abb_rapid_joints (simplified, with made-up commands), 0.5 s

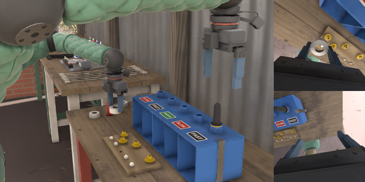R joints -23 133 32 96 128 -88 26, 721 -439 399, 0 0 -100, 0 -100 0, 110. L joints 108 49 -101 123 101 -86 93, 632 164 136, -1 1 -100, 35 -94 -1, 52. Torso joints 478. Base. Camera 236 -1101 611, 35 89 -29, 93 -37 -2
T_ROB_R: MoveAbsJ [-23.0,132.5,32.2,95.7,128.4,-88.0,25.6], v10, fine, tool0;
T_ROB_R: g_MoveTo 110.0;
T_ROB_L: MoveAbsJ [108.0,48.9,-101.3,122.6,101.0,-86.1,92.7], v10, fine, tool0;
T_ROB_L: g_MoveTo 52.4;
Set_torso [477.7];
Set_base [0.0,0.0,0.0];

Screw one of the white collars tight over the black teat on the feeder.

T_ROB_R: MoveAbsJ [-22.9,132.5,32.2,95.8,128.4,-88.0,25.6], v10, fine, tool0;
T_ROB_L: MoveAbsJ [110.6,36.1,-99.2,111.6,106.0,-86.8,110.8], v300, fine, tool0;
T_ROB_L: g_MoveTo 42.5;
Set_base [0.1,0.0,0.0];
